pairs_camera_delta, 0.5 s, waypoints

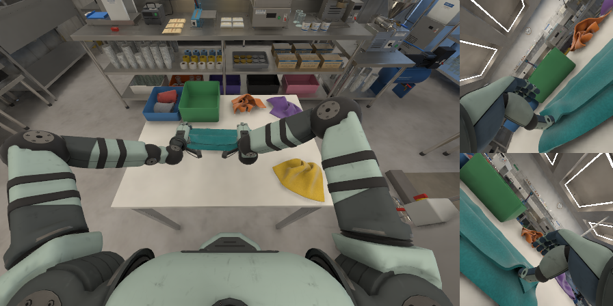R 46 -84 718, -2 3 100, -2 -100 3, 50, tips 13 8 104, 18 71 105, 3 71 105, -11 71 102. L -188 -85 717, 0 3 100, 0 100 -3, 51, tips 13 -8 104, 18 -71 105, 3 -71 105, -10 -71 102. Base. Head 0 56. Camera 1411, 0 -56 -83

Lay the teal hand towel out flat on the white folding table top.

R: position x=-3 y=+3 z=+1 rotation rx=+2.9 ry=+0.0 rz=+0.0 grip=+1 thumb thumb_x=+0 thumb_y=-1 thumb_z=+0 index index_x=+0 index_y=+0 index_z=+0 ring ring_x=+0 ring_y=+0 ring_z=+0 | L: position x=+1 y=+2 z=+1 rotation rx=+2.9 ry=+0.0 rz=+0.0 thumb thumb_x=+0 thumb_y=+0 thumb_z=+0 ring ring_x=+0 ring_y=+0 ring_z=+0 | base forward=+0 left=+0 turn_left=+0.0
